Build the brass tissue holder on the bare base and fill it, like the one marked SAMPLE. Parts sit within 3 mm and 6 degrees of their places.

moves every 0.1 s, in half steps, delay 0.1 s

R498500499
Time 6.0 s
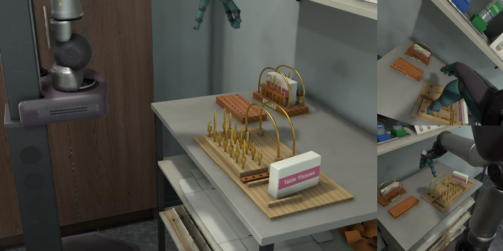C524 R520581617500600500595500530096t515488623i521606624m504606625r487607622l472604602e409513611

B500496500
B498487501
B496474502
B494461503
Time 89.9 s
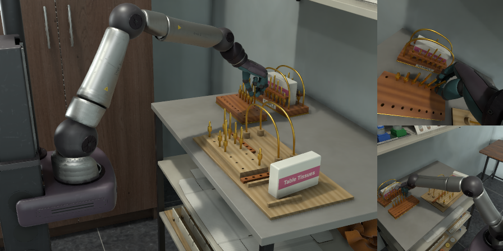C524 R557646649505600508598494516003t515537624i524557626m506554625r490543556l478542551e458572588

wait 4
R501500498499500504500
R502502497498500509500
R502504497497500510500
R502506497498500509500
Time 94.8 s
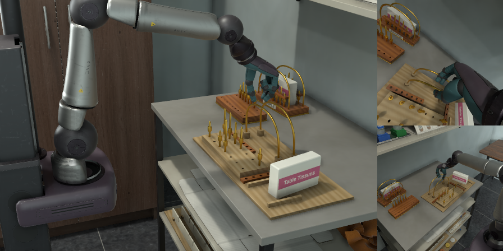C524 R551624576500600502593500537020t515529625i523565626m507564625r490541566l479539560e440557552

R485490354497486500500
R484494361497488500500
R487514383498490499500
R490538411498492499500
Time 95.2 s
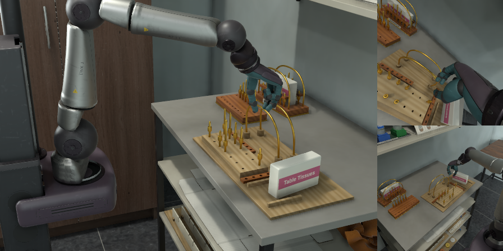C524 R549622553500600501590500543020t515529625i523565626m507564625r490541566l479539560e439556548

R495548445
R497538472
R497520488
hold
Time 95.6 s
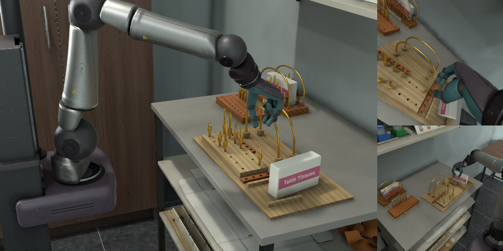C524 R548629544500600500589500546020t515529625i523565626m507564625r490541566l479539560e441557547

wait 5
R499500502
hold
hold
R497498500
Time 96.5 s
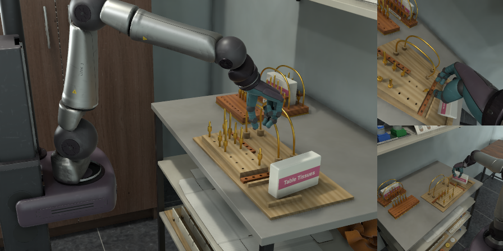C524 R548629544500600500589500546020t515529625i523565626m507564625r490541566l479539560e441557547

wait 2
R497516498
R497540498
R497578498
R497604498
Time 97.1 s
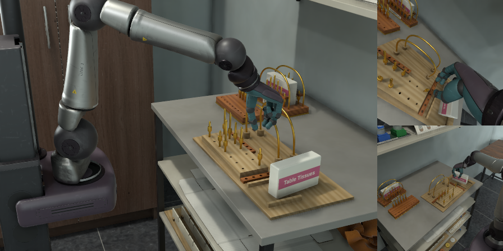C524 R548631544500600500589500546020t515529625i523565626m507564625r490541566l479539560e442557546

R497608498
R498592499t500506500i500493499m500495500
R498562499
R498536499i500494500m500495500
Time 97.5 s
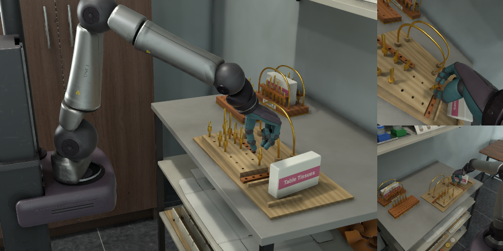C524 R547647544500600500589500546018t515530625i523563626m507563625r490541566l479539560e447558546

Rt500505500i500496500m500495500
Rt500505500i500495500m500495500
Rt500500499i500494500m499500500
Rt501505498i500498499m499499499
